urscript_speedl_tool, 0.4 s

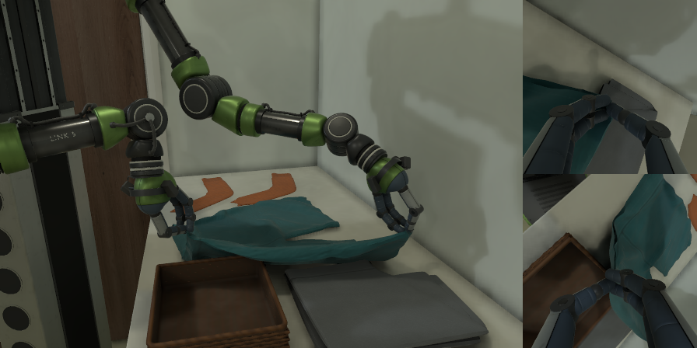R -169 329 733, 31 87 39, 31 -48 82, 0, tips 0 -2 140, 12 3 143, -12 6 144. L 293 341 743, 41 90 -12, 47 -33 -82, 0, tips 0 4 141, 12 -8 144, -12 -8 144. Base. Camera 469, -1 28 96, 100 3 0

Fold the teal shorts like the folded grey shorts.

speedl(in_tool([0.010, 0.019, -0.009, -0.01, 0.04, -0.21]), a=5) # right
rq_move(255) # right
set_thumb([0.000, 0.000, 0.000]) # right
set_index([0.000, 0.000, 0.000]) # right
set_middle([0.000, 0.000, 0.000]) # right
speedl(in_tool([0.025, -0.009, -0.064, 0.04, 0.03, -0.01]), a=5) # left
rq_move(255) # left
set_thumb([0.000, 0.000, 0.000]) # left
set_index([0.000, 0.000, 0.000]) # left
set_middle([0.000, 0.000, 0.000]) # left
set_base([0.000, 0.000, 0.000])
